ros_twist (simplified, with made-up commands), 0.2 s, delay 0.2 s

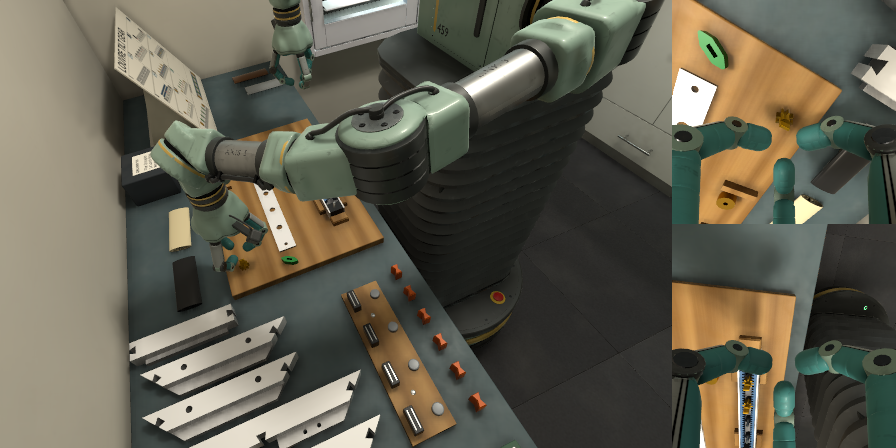R 339 -289 905, 0 0 -100, -91 42 0, 22, tips 0 -19 133, 16 9 133, -17 10 133. L 615 94 827, 0 0 -100, 52 85 0, 24, tips 0 20 132, 17 -10 133, -17 -10 132. Base. Camera 558 547 1368, -20 -61 -77, -91 40 -8

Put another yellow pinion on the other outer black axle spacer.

right_twist: {linear: {x: 0.001, y: -0.001, z: -0.002}, angular: {x: 0.00, y: 0.00, z: 0.00}}
right_gripper: {position: 0.022}
right_thumb: {thumb_x: 0.000, thumb_y: 0.000, thumb_z: 0.000}
right_index: {index_x: 0.000, index_y: 0.000, index_z: 0.000}
right_middle: {middle_x: 0.000, middle_y: 0.000, middle_z: 0.000}
left_twist: {linear: {x: -0.003, y: 0.000, z: -0.053}, angular: {x: 0.00, y: 0.00, z: 0.00}}
left_gripper: {position: 0.024}
left_thumb: {thumb_x: 0.000, thumb_y: 0.000, thumb_z: 0.000}
left_index: {index_x: 0.000, index_y: 0.000, index_z: 0.000}
left_middle: {middle_x: 0.000, middle_y: 0.000, middle_z: 0.000}
cmd_vel: {linear: {x: 0.000, y: 0.000}, angular: {z: 0.00}}
